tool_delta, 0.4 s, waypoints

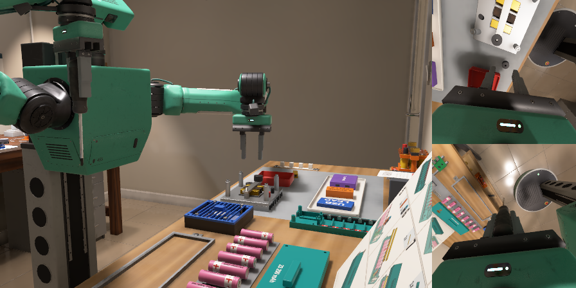R -259 5 710, -1 100 0, -71 -1 70, 29. L 106 202 1088, 0 100 0, -97 0 24, 39. Base. Camera 309, 0 15 99, 100 1 0

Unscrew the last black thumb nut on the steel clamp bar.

R500500500500500500471 L521491499500500591500 B500500500
